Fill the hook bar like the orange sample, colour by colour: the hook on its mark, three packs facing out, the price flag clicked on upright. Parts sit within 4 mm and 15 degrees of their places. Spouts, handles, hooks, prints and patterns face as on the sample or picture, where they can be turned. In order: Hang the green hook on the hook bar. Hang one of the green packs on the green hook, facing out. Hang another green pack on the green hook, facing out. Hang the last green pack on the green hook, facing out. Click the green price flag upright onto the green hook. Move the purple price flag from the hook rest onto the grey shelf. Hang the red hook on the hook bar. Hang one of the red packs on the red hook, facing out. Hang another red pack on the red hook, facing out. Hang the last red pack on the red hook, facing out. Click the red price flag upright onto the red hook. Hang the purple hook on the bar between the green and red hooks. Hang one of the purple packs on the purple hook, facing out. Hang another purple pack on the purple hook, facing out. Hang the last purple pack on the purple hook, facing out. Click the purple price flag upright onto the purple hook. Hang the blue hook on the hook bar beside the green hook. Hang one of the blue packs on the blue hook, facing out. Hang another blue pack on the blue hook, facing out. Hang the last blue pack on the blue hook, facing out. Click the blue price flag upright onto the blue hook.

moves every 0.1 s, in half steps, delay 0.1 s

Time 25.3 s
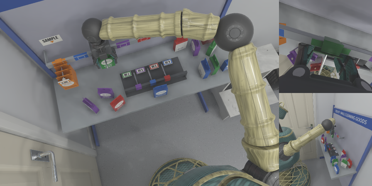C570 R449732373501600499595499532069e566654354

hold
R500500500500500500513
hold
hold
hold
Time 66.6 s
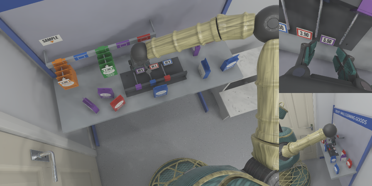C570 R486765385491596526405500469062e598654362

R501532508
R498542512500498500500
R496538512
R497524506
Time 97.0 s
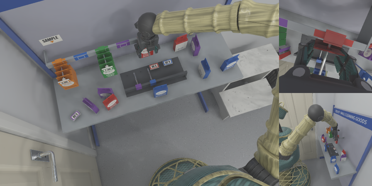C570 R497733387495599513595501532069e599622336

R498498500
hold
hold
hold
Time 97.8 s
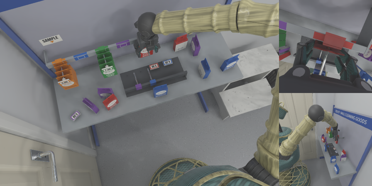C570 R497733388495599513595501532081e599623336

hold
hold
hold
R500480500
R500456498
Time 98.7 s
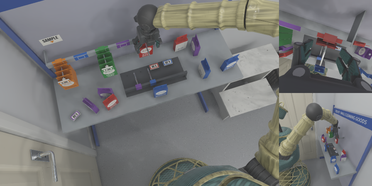C570 R497721387495599513595500533082e603620333

R557450494503446492500e577504501
R562478505504426488508e578522518
R554502516504416488500e572538533
R549512525504414488500
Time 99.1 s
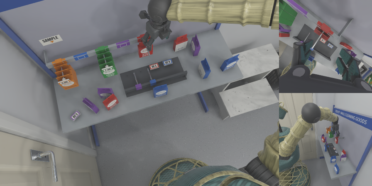C570 R509710386495599514575494566087e619621333

R544518529504416486500
R538522532504416486500
R533526535504414488500
R533530537504414488500
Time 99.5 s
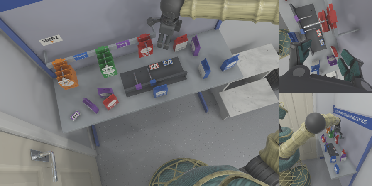C570 R519713392495599514518488598090e632632342

R531532537504416488500
R529536537506416489500
R529540537506414489500
R529544537504414488500
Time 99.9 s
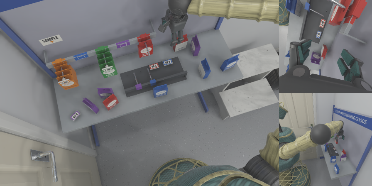C570 R526720401495599513454486588090e640644350

R529548537504416488500
R529550539506418489500
R529550539506416489500
R531552539506416489500
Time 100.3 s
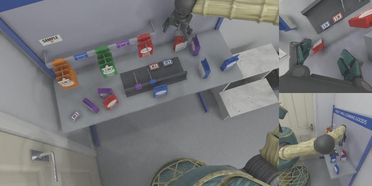C570 R532731409495599513410490541090e645656355

R529552539506420489500
R527548534505426491500
R522536528503440492500
R515524520503458494500
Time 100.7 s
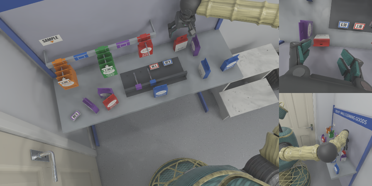C570 R539742418495599513402497481090e650666359

R506512511503478496500
R502504502500492498500
R500500498500498500500
hold
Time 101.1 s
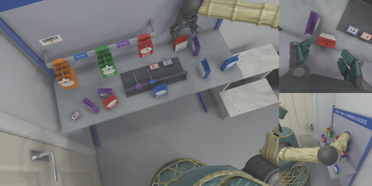C570 R541746421495599513408500461090e651669360

hold
R498498500
hold
hold
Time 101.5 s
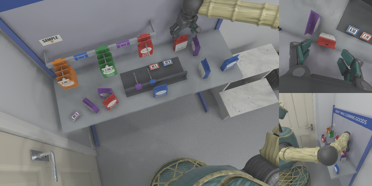C570 R541746421494599513408500461090e651669360

hold
R498518502500498500494
R497536504
R497546506500500498500
R497548506
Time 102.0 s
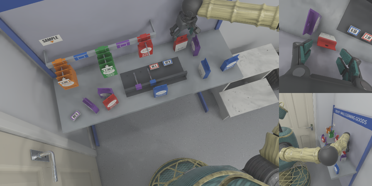C570 R541750421494599513408500461084e651671361

R497548506500500500500
R497542506
R497528504
R498510500
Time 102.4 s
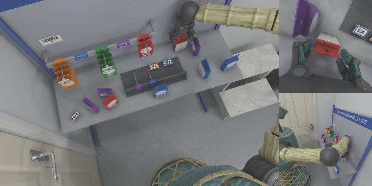C570 R540760423495599512408500461084e649674363

R498500498
hold
R500500500500500500483
hold
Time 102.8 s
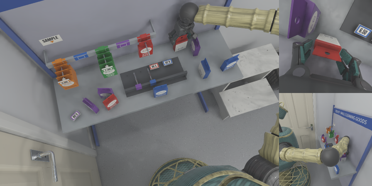C570 R540761423495599513408500461084e648675364

hold
hold
hold
hold
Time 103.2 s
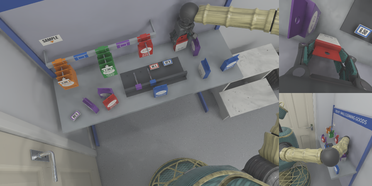C570 R540762423495599512408500461069e648675364

R498484498500502500500
R497470493500506500500
R490466482498524502500
R484468469495544505500
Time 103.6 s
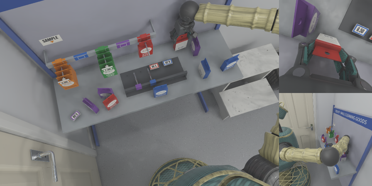C570 R540758422495599512406500465069e649674363

R480466457495562507500
R477462448493576507500
R472462443491582507500e478452485
R468464443491584505500
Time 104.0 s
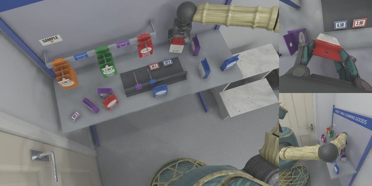C570 R535750412496599510401494515069e647667361

R468466441491584505500
R470466441491584505500
R470468443491584505500
R466468442491584503500
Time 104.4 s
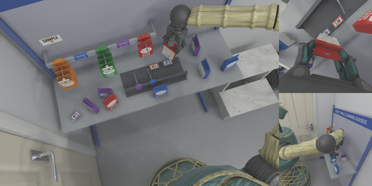C570 R529743399497600507430493571069e641656357

R464472440490584500500
R464474440490584500500
R464476442490584499500
R464480444490584497500e448446472
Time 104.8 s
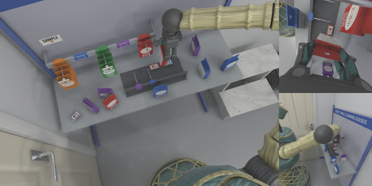C570 R521737386499600501487499599069e633645353

R464484446489584494500e444448471
R463486448489584492500
R462490456491584491500
R461490462493584491500
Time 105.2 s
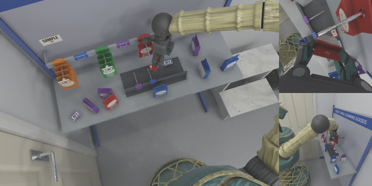C570 R513734375503600493550505587069e621634346

R463490464495582491500
R466490469496576489500e439460461
R473492478497558491500e452470469
R480494487499540494500e477490491
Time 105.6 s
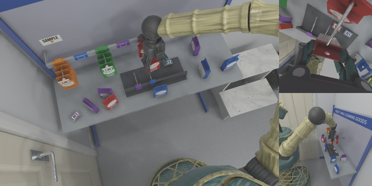C570 R505732368504599487590502544069e607625339

R491496495500520498500e501506508
Re510514514
hold
hold
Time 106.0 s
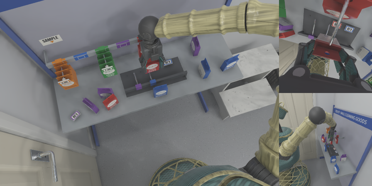C570 R504731367504599487595500532069e605625339

R498500500500500500500
R500500500
hold
hold
R499500510498500500500
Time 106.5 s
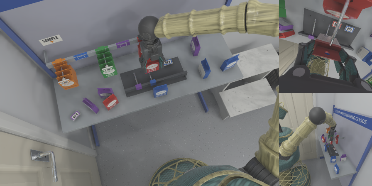C570 R503731367504599487595500532069e606625339

R495502521
R494502525498500498500
R492498523
R491496521
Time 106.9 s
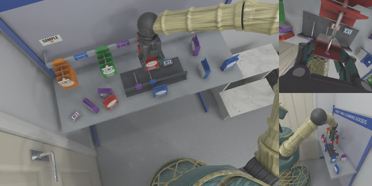C570 R503732371505599485595500532069e604627341

R490498525
R489500535
R486500542
R487500534
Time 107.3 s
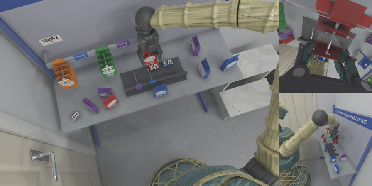C570 R500731378505599485595500532069e602630343

R492504523
R496502512
hold
hold
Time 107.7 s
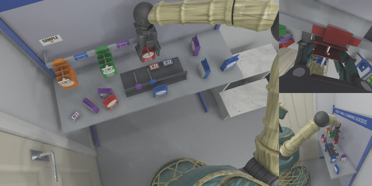C570 R499732382505599485595499532069e599632345

hold
hold
R500500502
hold
R498498502
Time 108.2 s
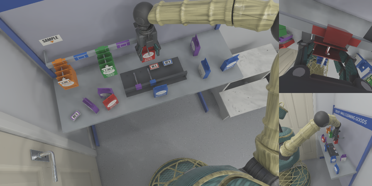C570 R499732383505599486595499532069e599632345

R498498500500500500513
hold
R500500500
hold
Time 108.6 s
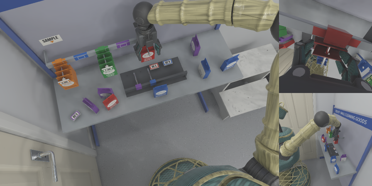C570 R498732383505599485595499532082e599632345

hold
hold
R500478498
R500454498
R501434496
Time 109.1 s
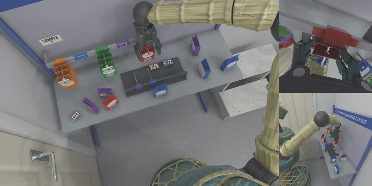C570 R499730383505599485595499532082e599632345

R501428490500498500500
R492436474500494502500
R477452454500492502508
R450480432500488500500
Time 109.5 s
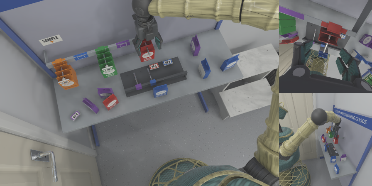C570 R498716380505599486594500533082e602627341

R425506418500484502500
R416530415500482502500e448518512
R417544417502484502500e443524518
R421556421501484504500e435516504
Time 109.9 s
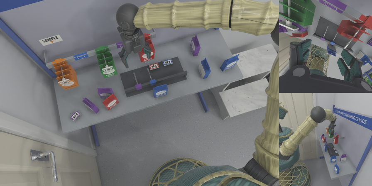C570 R484716363505599487590501544090e593627339

R423562420503484505500
R427568418505484505500
R433572421507486507500
R440574426509484507500
